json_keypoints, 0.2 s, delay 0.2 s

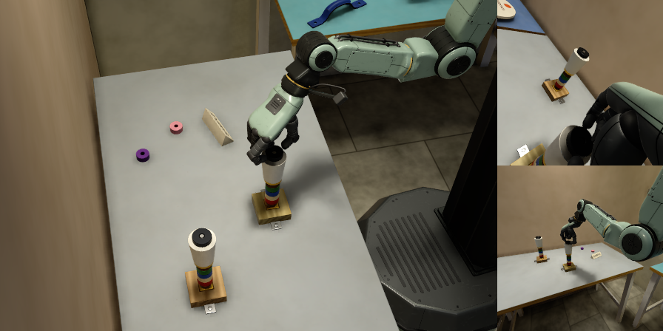R 631 56 1009, 0 -1 -100, 94 35 0, 29, tips 22 23 128, 22 89 130, 8 52 90, -14 49 79. Camera 1012 1035 2228, -20 -61 -77, -95 30 1
{"arm": {"points": [630.4, 56.9, 1128.5, 607.9, 47.4, 1008.5, 653.4, 64.7, 1008.5], "thumb": [21.5, 22.9, 128.4], "index": [21.9, 89.2, 130.3], "middle": [8.2, 52.2, 89.6], "ring": [-13.7, 48.6, 79.3]}}

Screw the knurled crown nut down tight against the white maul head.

{"arm": {"points": [632.8, 57.8, 1128.5, 617.4, 38.0, 1008.7, 647.1, 76.7, 1008.4], "thumb": [21.6, 23.3, 128.1], "index": [21.8, 89.1, 130.3], "middle": [8.2, 52.2, 89.7], "ring": [-13.7, 48.1, 78.9]}}
